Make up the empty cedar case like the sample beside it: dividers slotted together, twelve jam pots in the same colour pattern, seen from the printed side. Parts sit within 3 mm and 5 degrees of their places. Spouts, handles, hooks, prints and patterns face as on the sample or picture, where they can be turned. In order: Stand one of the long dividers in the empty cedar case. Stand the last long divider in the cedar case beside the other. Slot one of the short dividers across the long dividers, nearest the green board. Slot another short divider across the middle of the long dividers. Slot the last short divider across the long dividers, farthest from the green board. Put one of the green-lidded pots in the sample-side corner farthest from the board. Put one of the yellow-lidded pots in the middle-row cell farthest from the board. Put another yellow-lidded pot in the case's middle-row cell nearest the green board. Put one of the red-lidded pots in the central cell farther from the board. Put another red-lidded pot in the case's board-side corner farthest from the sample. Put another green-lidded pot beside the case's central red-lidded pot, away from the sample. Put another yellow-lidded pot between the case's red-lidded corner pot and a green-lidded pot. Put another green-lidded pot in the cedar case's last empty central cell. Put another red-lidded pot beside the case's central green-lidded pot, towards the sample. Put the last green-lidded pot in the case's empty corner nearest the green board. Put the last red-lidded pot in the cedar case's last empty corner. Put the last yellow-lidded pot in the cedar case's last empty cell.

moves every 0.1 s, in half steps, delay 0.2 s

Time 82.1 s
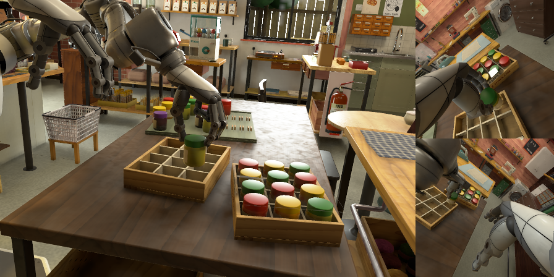C518 R448526391500600500598500480104t509490633i525612635m506613635r489613631e364514346 L499556426501600500402501519037t514478634i526424635m507426635r489453560e431497511

L497506503t498484497
L497518503t498484497
L499530504t498484497
L501538504t498483497
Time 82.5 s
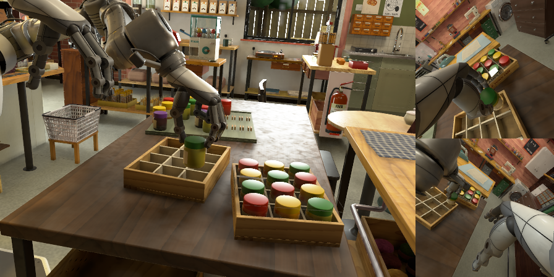C518 R448526391500600500598500480104t509490633i525612635m506613635r489613631e364514346 L499558426501600500402501519037t514478634i526424635m507426635r489453560e431497511

L499540504t498483497
L497540503t498483496
L497536503t498483496
L497528503t498484496
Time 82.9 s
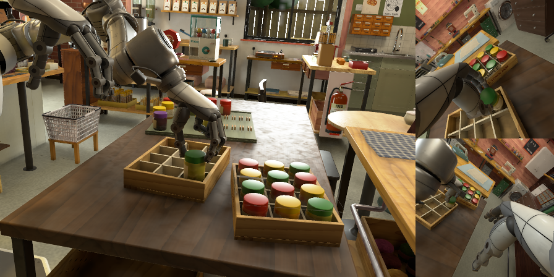C518 R448526391500600500598500480104t509490633i525612635m506613635r489613631e364514346 L500566426500600500402500519037t514478634i526424635m507426635r489453560e432502511

L499520502t498484496
L499510502t498484497
Lt498484497
L497498503t498484497
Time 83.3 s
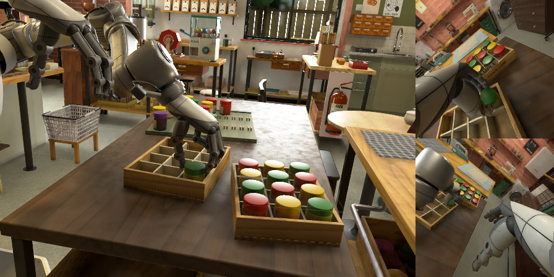C518 R448526391500600500598500480104t509490633i525612635m506613635r489613631e364514346 L500572426501600500402500519037t514478634i526424635m507426635r489453560e433506511

Lt498483497
Lt497483497
Lt499492499i500504499m500504499
Lt500500499i500501500m500501500
Lt500501500i500499500m500499500
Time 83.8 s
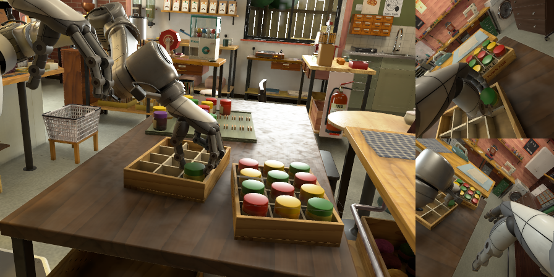C518 R448526391500600500598500480104t509490633i525612635m506613635r489613631e364514346 L500573426501600500402501519037t514478634i526424635m507426635r489453560e433506511

hold
Lt500499500i500498500m500498500
Lt500501500
Lt499504500i500495500m500495500
Lt499506500i500493500m500491500r500502505
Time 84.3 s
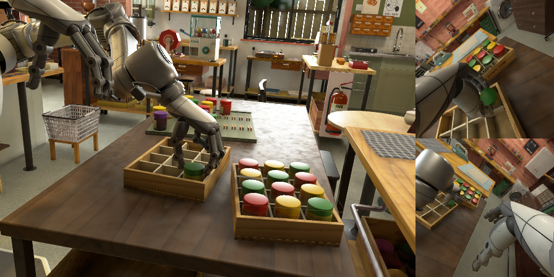C518 R448526391500600500598500480104t509490633i525612635m506613635r489613631e364514346 L500573426501600500402501519041t513480634i526423635m507424635r489453560e433506511

Lt499503500
Lt500499500r500501506
Lr500501506
Lr500501505
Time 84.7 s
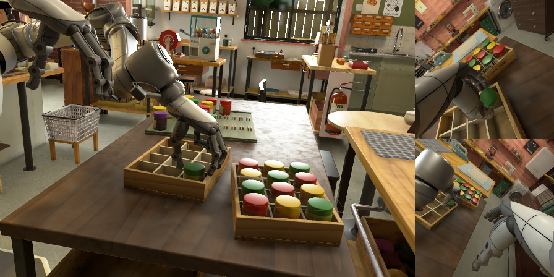C518 R448526391500600500598500480104t509490633i525612635m506613635r489613631e364514346 L500573426501600500402500519053t513485634i526416635m507416635r489455565e433506511

L497492503r500501504e496498493
L497482503e496494493
L497470505e495488497
L497462511
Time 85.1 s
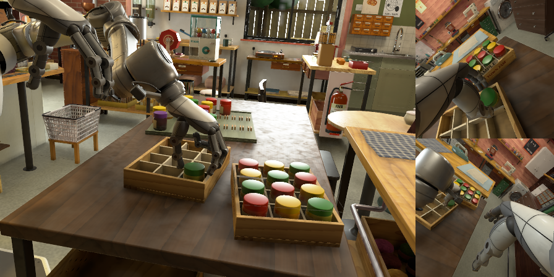C518 R448526391500600500598500480104t509490633i525612635m506613635r489613631e364514346 L500572426500600500402500519051t513483634i526415635m507415635r489456571e433505511

L493466527500496500500
L490480549500492500500
L486492571500490500500
L481498591500488500500e512470574
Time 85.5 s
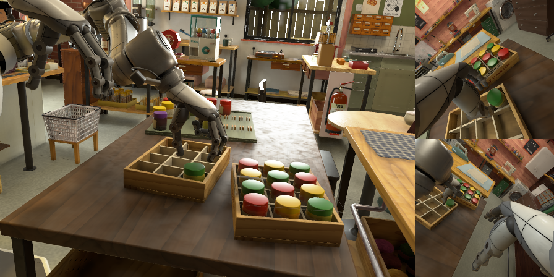C518 R448526391500600500598500480104t509490633i525612635m506613635r489613631e364513346 L499565430501600500401501517051t513483634i526415635m507415635r489456571e433500514

L478498602501482502500e507468579
L476498609501478502500e506474582
L477498611501476502500e501476581
L477498611501476502500e498478578
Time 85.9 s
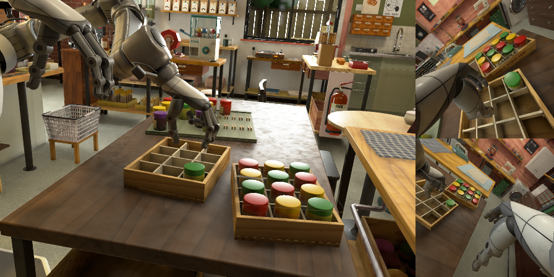C518 R448526391500600500598500480104t509490633i525612635m506613635r489613631e364514346 L495565449501600500400501506051t513483634i526415635m507415635r489456571e435493530

L479500611501474502500e495482575
L479500611501474502500e493486573
L477500613502472501500e488486570
L477498613502472501500e486486571
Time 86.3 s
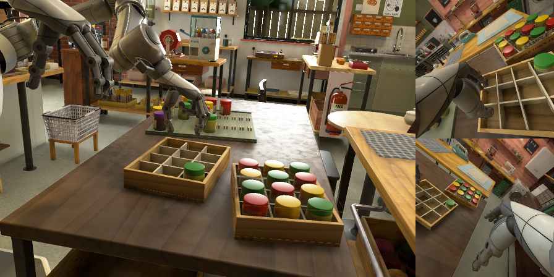C518 R448526391500600500598500480104t509490633i525612635m506613635r489613631e364514346 L490565472501600499401501488051t513483634i526415635m507415635r489456571e434488548

L477498611501474502500e483488570
L477498611501474502500
L477500613502472501500
L479500613502472501500
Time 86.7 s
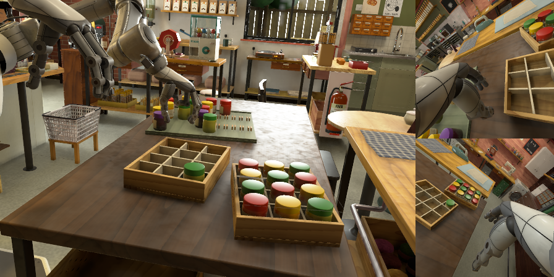C518 R448526391500600500598500480104t509490633i525612635m506613635r489613631e364514346 L485565495501600499405501469051t513483634i526415635m507415635r489456571e430484565

L479500611501474502500e471496569
L477500611501474502500e468494566
L477498611502472501500
L477498611502472501500
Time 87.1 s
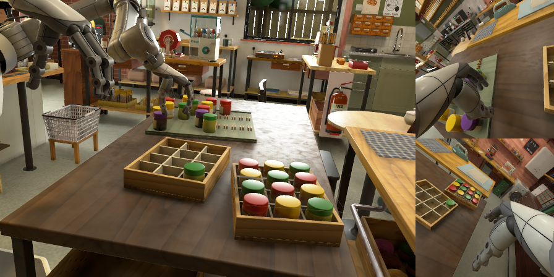C518 R448526391500600500598500480104t509490633i525612635m506613635r489613631e364514346 L480565518501600499413500451051t513483634i526415635m507415635r489456571e424483582

L479500611501474502500
L479500611501474502500e457508565
L477500611501476502500e452508562
L476498609502480501500e450512563
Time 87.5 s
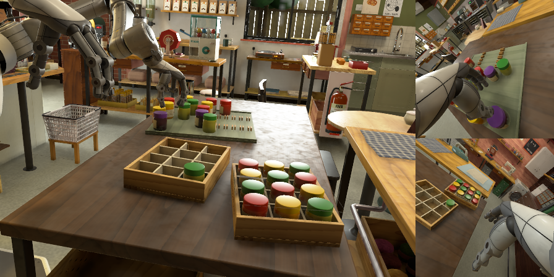C518 R448526391500600500598500480104t509490633i525612635m506613635r489613631e364514346 L475565541500600499424500435051t513483634i526415635m507415635r489456571e415484597

L480498600502482499500e453514558
L482500587502486499500e457514546
L486500565500490500500
L489498541501494502500
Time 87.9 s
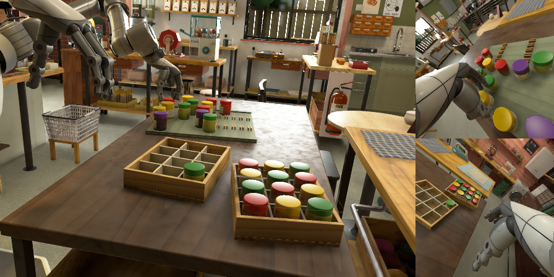C518 R448526391500600500598500480104t509490633i525612635m506613635r489613631e364514346 L470565563500600500434500424051t513483634i526415635m507415635r489456571e403486611

L494498521
L498498507502498499500
hold
L498498501
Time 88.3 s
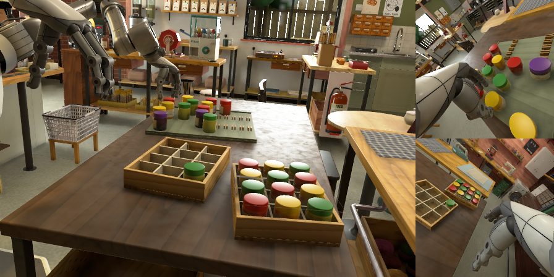C518 R448526391500600500598500480104t509490633i525612635m506613635r489613631e364514346 L469565571500600500437500422051t513483634i526415635m507415635r489456571e397488617

hold
L496502501
L498508501
L498518501
L497526503
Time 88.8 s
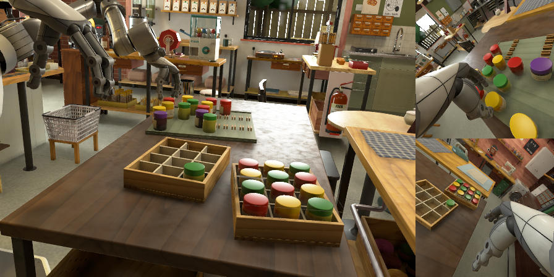C518 R448526391500600500598500480104t509490633i525612635m506613635r489613631e364514346 L469566571500600500438500422051t513483634i526415635m507415635r489456571e397488617

L497528503
L496522501
L498512501500500500500
hold
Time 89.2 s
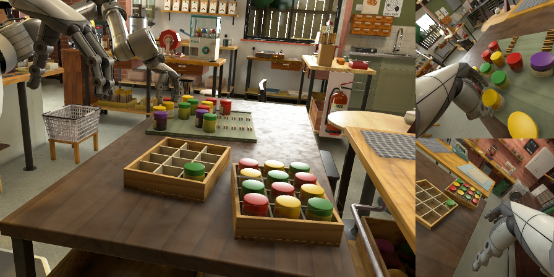C518 R448526391500600500598500480104t509490633i525612635m506613635r489613631e364514346 L468571572500600500438500422051t513483634i526415635m507415635r489456571e398490617

L498500501
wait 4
L498498499
hold
L498498499
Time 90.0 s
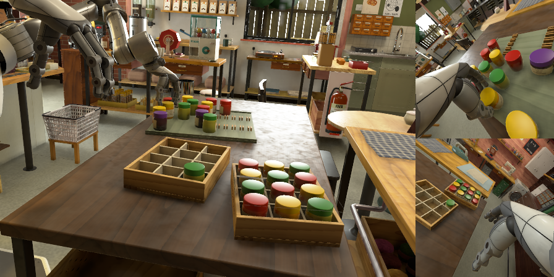C518 R448526391500600500598500480104t509490633i525612635m506613635r489613631e364514346 L468573572500600500438500422051t513483634i526415635m507415635r489456571e399491617

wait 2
Lt500498500i500502500m500502500
Lt501495500i500505500m500505500
Lm500505500
Lt501496500i500505500m500505500
Lt501496500i500505500m500505500
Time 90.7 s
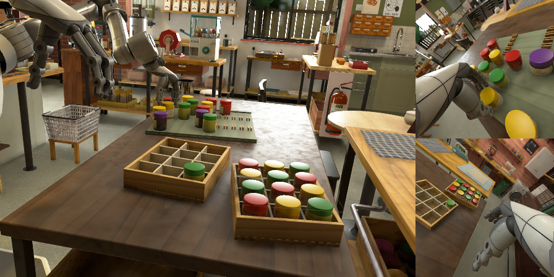C518 R448526391500600500598500480104t509490633i525612635m506613635r489613631e364514346 L468573571500600500438500422048t513481634i526417635m507417635r489456571e399491617

Lt500501500i500505500m500505500
Li499500500m500505500
Lt500498500i499501500m500501500
Lt501490499i499503499m500501499r500500499
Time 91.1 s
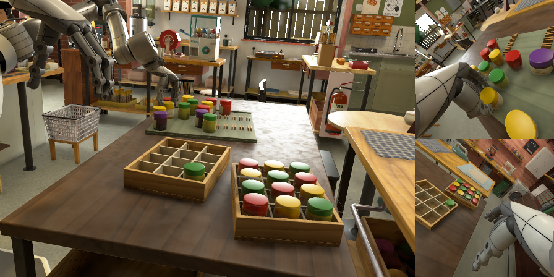C518 R448526391500600500598500480104t509490633i525612635m506613635r489613631e364514346 L468573571500600500438500422040t514479634i526422636m507424635r489456571e399491617

Lt501484497i500507498m500504498r500500497
L498496501t501488498i500506499m500504499
L498488501t501488498i499507499m500505499r500500497
L498474499t501489498r500500497
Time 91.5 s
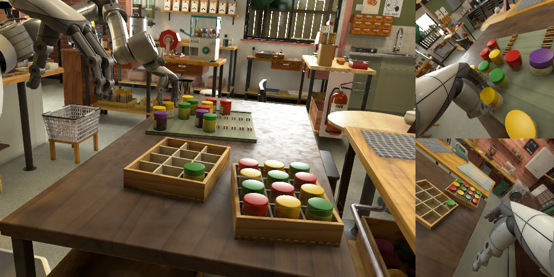C518 R448526391500600500598500480104t509490633i525612635m506613635r489613631e364514346 L468573571500600500438500422038t514478634i525423635m507424635r489456570e399491617

L499452496500504500500t501489498m500505498r500500497
L500434492500510500500t501488498r500500497e485478500
L499428484500522500500t501487497i499508498m500506498r500499497e482478501
L500436473500530500500t501485497i499509498r500499497
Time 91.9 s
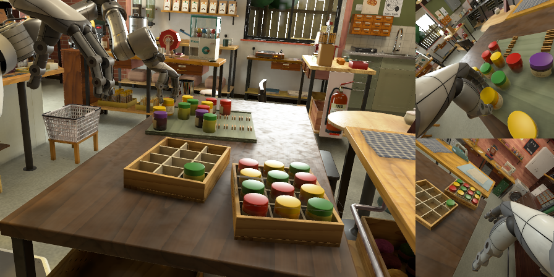C518 R448526391500600500598500480104t509490633i525612635m506613635r489613631e364514346 L468568571500600500437500423037t514477634i525423636m507425635r489456566e397489618

L501456462500536500500t501483496i499510498m499507498r500499497
L504474451500538500500t501483496
L505490440500538500500t501483496r500499498
L506496429499538498500t501483497m500507498
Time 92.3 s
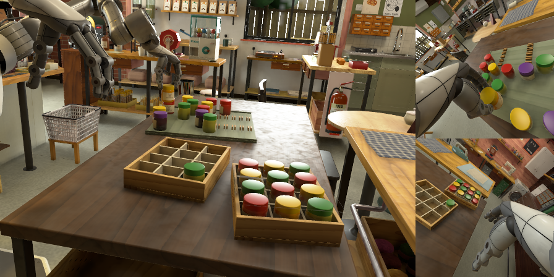C518 R448526391500600500598500480104t509490633i525612635m506613635r489613631e364514346 L469555566500600500422500437037t514477634i525423635m507425635r489455562e394486619

L505498419499538498500t501484497r500499499e531486470
L505498413498538501500t501484497e535484463
L507496410498538501500t501483496e538488459
L507498412498538499500t501483496e538492459
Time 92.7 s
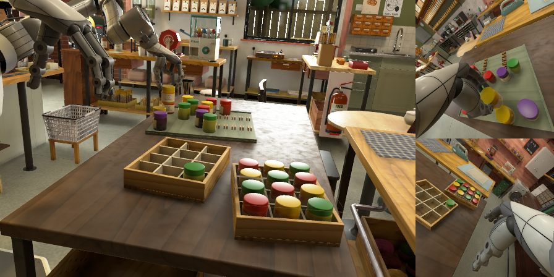C518 R448526391500600500598500480104t509490633i525612635m506613635r489613631e364514346 L471554551500600501408501461037t514477634i526423636m506425635r489454560e398484615

L507498412498538499500t501483496
L507498412498538501500t501483497
L507498412498538501500t501483497
L509498410498538499500t501483497
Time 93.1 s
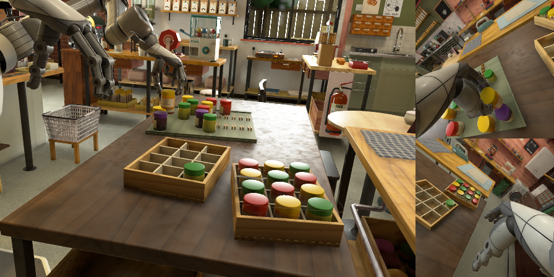C518 R448526391500600500598500480104t509490633i525612635m506613635r489613631e364514346 L473554532500600501401500488037t514477634i526423636m507425635r489454560e406482606

L507498412498538499500t501483496e536498447
L507498412498538499500t501483496e534494446
L507498412498538499500t501483496
L507496412498536499500t501483496
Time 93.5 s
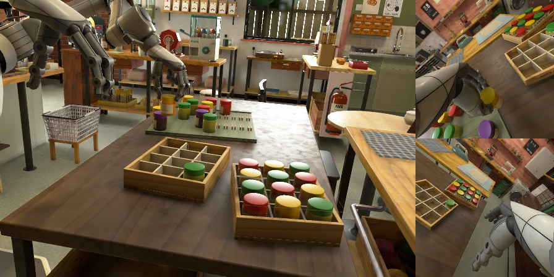C518 R448526391500600500598500480104t509490633i525612635m506613635r489613631e364514346 L475554513500600501401500517037t514477634i526423636m507425635r489454560e413481597

L509498412498536501500t501483496
L509498412498538501500t501483496
L507498412498538499500t500483496e531504435
L507496412498538499500t500484496
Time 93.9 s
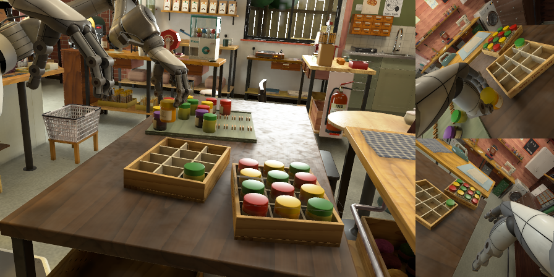C518 R448526391500600500598500480104t509490633i525612635m506613635r489613631e364514346 L478554494500600501410500543037t514477634i526423636m507425635r489454560e421481585

L507496412499538498500t500484496
L507498412498538501500t500483497
L509498412498538501500t500483497
L510498414498538499500t500483497e525522424
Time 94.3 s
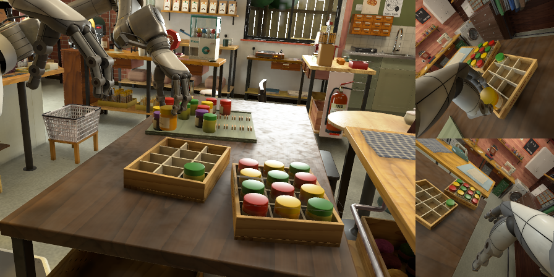C518 R448526391500600500598500480104t509490633i525612635m506613635r489613631e364514346 L480554475500600501426500567037t514477634i526423636m507425635r489454560e427481572

L508498414498538499500t500483496
L508496414498536499500t500483496
L507496419499536498500t500483496
L507498425500538500500t500483496
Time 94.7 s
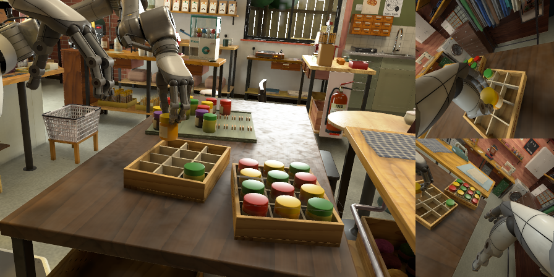C518 R448526391500600500598500480104t509490633i525612635m506613635r489613631e364514346 L482554455500600500448500585037t514477634i526423636m507425635r489454560e432485556

L505498434498538501500t500483496
L504500444498538499500t500483496
L504502457499538498500t500483496
L501506468499534498500t500483496m500506498
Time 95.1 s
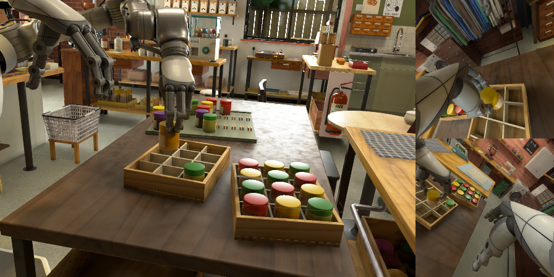C518 R448526391500600500598500480104t509490633i525612635m506613635r489613631e364514346 L484554438499600500473499596037t514477634i526423636m507425635r489454560e437496540

L500510479498526499500t500483496e501532448
L498508488499518498500t500483496
L497502497500510500500t500484496
Lt500484496
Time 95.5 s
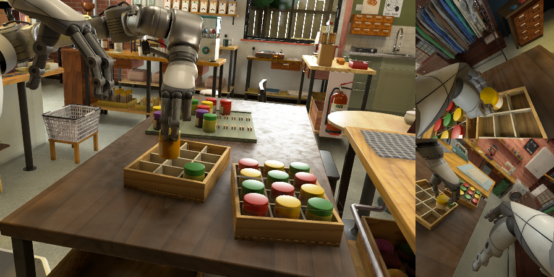C518 R448526391500600500598500480104t509490633i525612635m506613635r489613631e364514346 L486556430500600500497500600037t514477634i526423636m507425635r489454560e438505528

Lt500483496
Lt500483497
Lt500483497
Lt500483497
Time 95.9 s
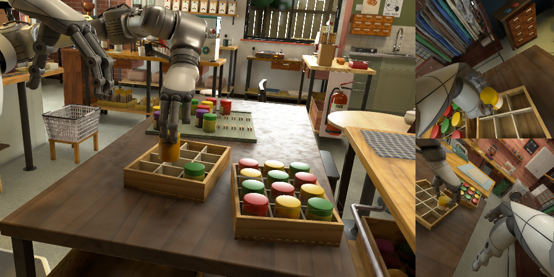C518 R448526391500600500598500480104t509490633i525612635m506613635r489613631e364514346 L486556430500600500502500600037t514477634i526423636m507425635r489454560e438506526

Lt500483496
L497498505t500483496
Lt500483496
Lt500483496
Lt500483496
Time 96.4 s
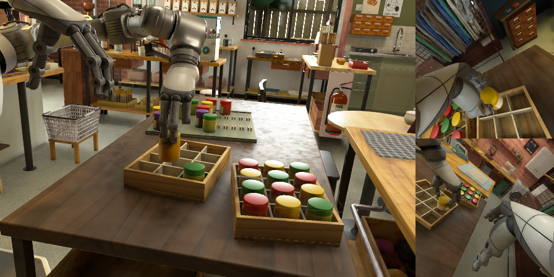C518 R448526391500600500598500480104t509490633i525612635m506613635r489613631e364514346 L486556430500600500502500600037t514477634i526423636m507425635r489454560e438506526

L497496503t500484496
L497500503t500484496
L497506503t500483496
L499518502t500483497
L499530502500498500500t500483497
L498538501t500483496
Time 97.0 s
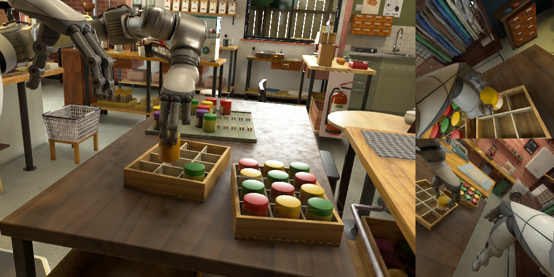C518 R448526391500600500598500480104t509490633i525612635m506613635r489613631e364514346 L485557430500600500502500600037t514477634i526423636m507425635r489454560e438506527

L498540501500498500500t500483496
L497538503t500483496
L497536503t499484496
L497530505t499484496e501518496
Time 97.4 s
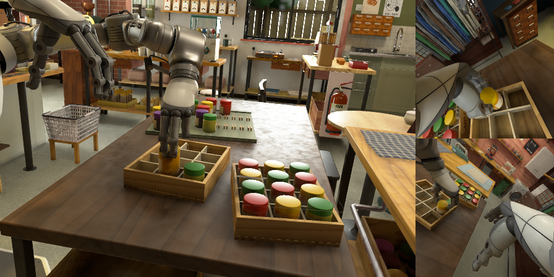C518 R448526391500600500598500480104t509490633i525612635m506613635r489613631e364514346 L486565430499600500501500600037t514477634i526423636m507425635r489454560e439511527

L499518502t499483496e498510492
L499508502t499483496
Lt499483496
Lt499483496
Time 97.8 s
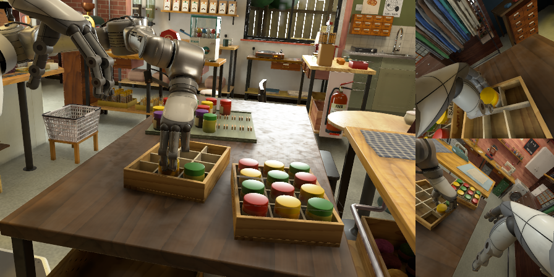C518 R448526391500600500598500480104t509490633i525612635m506613635r489613631e364514346 L486572430500600500500500600037t514477634i526423636m507425635r489454560e439514527

Lt499483496
Lt499483496
Lt500492499i499505499m500503499
Lt500499500i500501500m500501500
Lt500501500i500499500m500499500
hold
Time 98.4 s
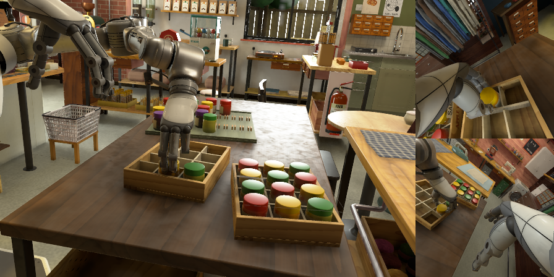C518 R448526391500600500598500480104t509490633i525612635m506613635r489613631e364514346 L486573430500600500500500600037t514477634i526423636m507425635r489454560e439514527

Lt500500499i500498500m500498500
hold
Lt499504500i500495500m500495500r500500501
Lt499505500i500494500m500493500r500502505
Lr500501506
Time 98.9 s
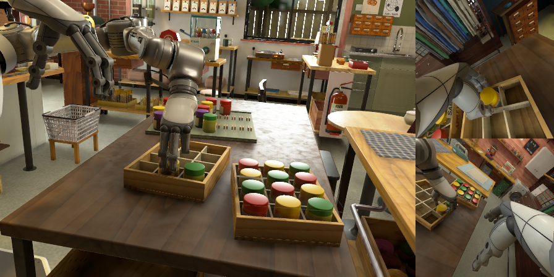C518 R448526391500600500598500480104t509490633i525612635m506613635r489613631e364514346 L486573430500600500500500600041t514479633i526421636m507423635r489454560e439514527

Lt500501500i500498500m500496500r500501506
Lr500501506
hold
L497492503r500501503
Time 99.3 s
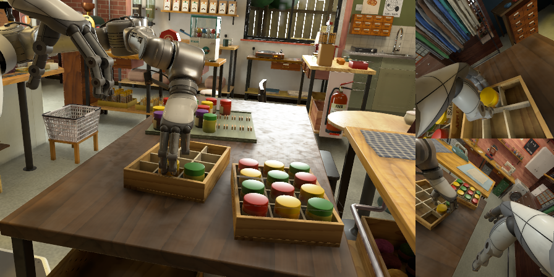C518 R448526391500600500598500480104t509490633i525612635m506613635r489613631e364514346 L486573430500600500500500600052t513484634i526415636m507416635r489455566e439514527

L497480503
L498468507r500500501
L500462515
L501468531500498500500
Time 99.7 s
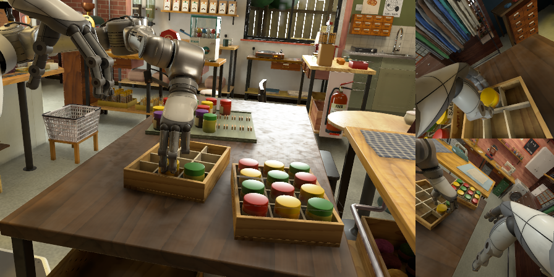C518 R448526391500600500598500480104t509490633i525612635m506613635r489613631e364514346 L486571430500600500500500600052t513483634i526415636m507415635r489457571e439513527

L505482551
L510494576500498500500e506492563
L513498598498496501500e508494583
L514498611498496501500e503494593
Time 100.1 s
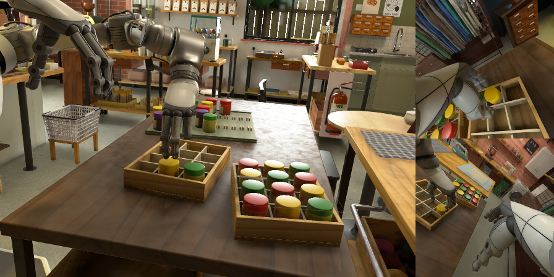C518 R448526391500600500598500480104t509490633i525612635m506613635r489613631e364514346 L486565435500600500500500600052t513483634i526415636m507415635r489456571e440510533

L513498615500496500500
L513498615500494500500
L515498614501492502500
L515498614502492501500e485498577
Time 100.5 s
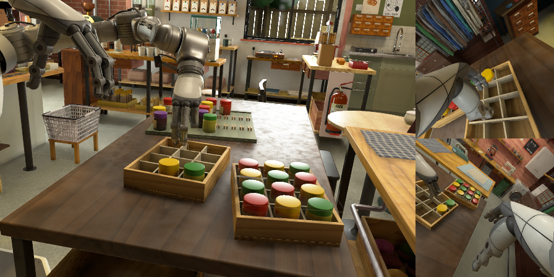C518 R448526391500600500598500480104t509490633i525612635m506613635r489613631e364514346 L489565457500600499497501600052t513483634i526415636m507415635r489456571e440507554

L515498614502492501500e479498577
L513498615500492500500e479500575
L513500615500492500500
L515498614501492502500
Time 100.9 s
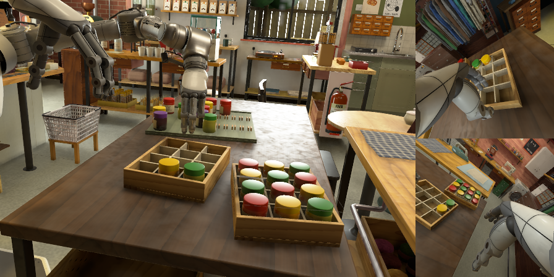C518 R448526391500600500598500480104t509490633i525612635m506613635r489613631e364514346 L492565482500600500491500600052t513483634i526415636m507415635r489456571e436507574

L515498614501490502500
L515498614500490500500e472504559
L515498614502490499500e471496550
L515498612502490501500
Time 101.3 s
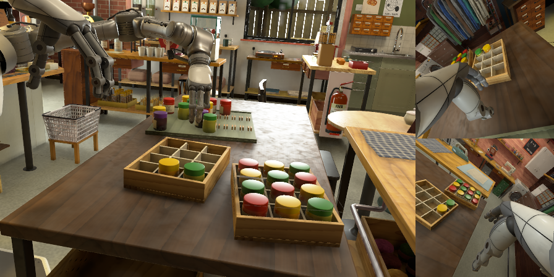C518 R448526391500600500598500480104t509490633i525612635m506613635r489613631e364514346 L496565506500600499484501599052t513483634i526415636m507415635r489456571e429508590

L515500612501492502500
L515500612500492500500
L515498612502492499500e476504532
L515498612502492499500e479502527
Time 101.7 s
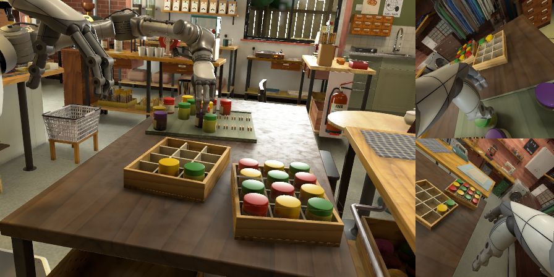C518 R448526391500600500598500480104t509490633i525612635m506613635r489613631e364514346 L499565530500600499477500597052t513483634i526415636m507415635r489456571e422508602

L515496612500494500500e483506522
L515498612500494500500e488508516
L514500611e493512511
L512498605502496501500e499512504
